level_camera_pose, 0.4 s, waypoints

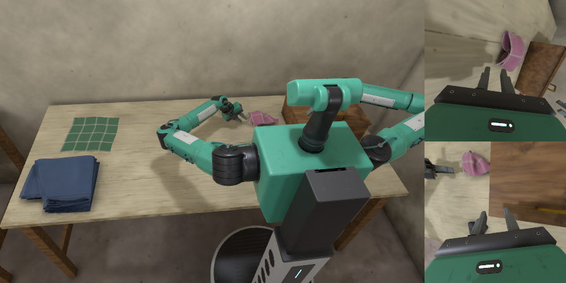R 532 949 1078, -34 91 23, 91 26 32, 40. L 210 1120 1201, 68 72 17, 71 -69 8, 25. Base. Camera 1169, 3 74 67, 100 -3 0
R633737520466591523591526532040 L552780550568572517571431508025 B500500500

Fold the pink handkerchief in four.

L554785552581557514556418511025
